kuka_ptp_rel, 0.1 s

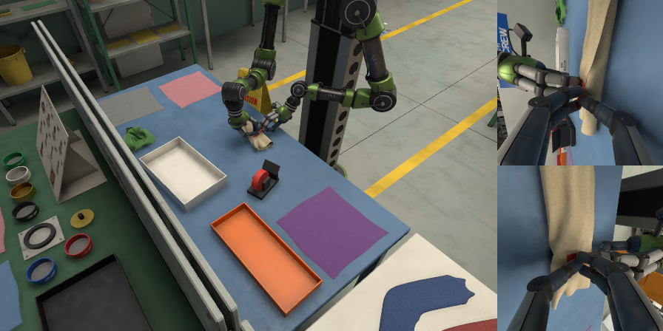R joints -30 16 93 4 -101 -144, 417 54 44, -58 15 -80, -81 -2 59, 0, tips 0 -5 145, 12 4 146, -12 4 147. L joints -54 -32 125 -25 -72 53, 372 63 43, 95 -8 -31, -31 3 -95, 0, tips 0 5 143, 12 -4 145, -12 -4 144. Torso joints 598. Base. Camera 1062 915 944, -40 -57 -72, -80 60 -3

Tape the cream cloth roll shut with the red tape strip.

R: PTP_REL {A1 0.10, A2 -0.05, A3 -0.16, A4 0.01, A5 0.20, A6 -0.12}
